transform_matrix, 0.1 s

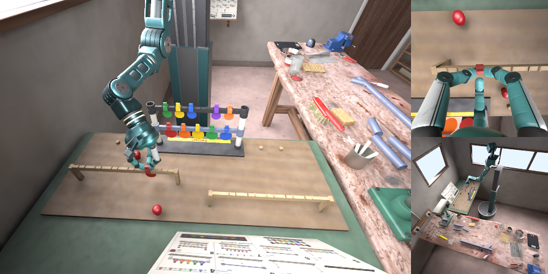R 564 48 108, 17 2 -99, -35 -93 -8, 13, tips 0 -16 152, 16 9 153, -9 5 150. Base. Camera 888 318 612, -69 -16 -71, -23 97 1
matrix: 0.922 -0.349 0.171 0.564 -0.357 -0.934 0.021 0.048 0.152 -0.080 -0.985 0.108; gripper: 0.013; thumb: 0.000 -0.016 0.152; index: 0.016 0.009 0.153; middle: -0.009 0.005 0.150
base: 0.000 0.000 0.000

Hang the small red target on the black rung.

matrix: 0.932 -0.354 0.081 0.565 -0.355 -0.935 0.007 0.048 0.074 -0.035 -0.997 0.111; gripper: 0.000; thumb: 0.000 -0.013 0.151; index: 0.009 0.005 0.149; middle: -0.010 0.006 0.150
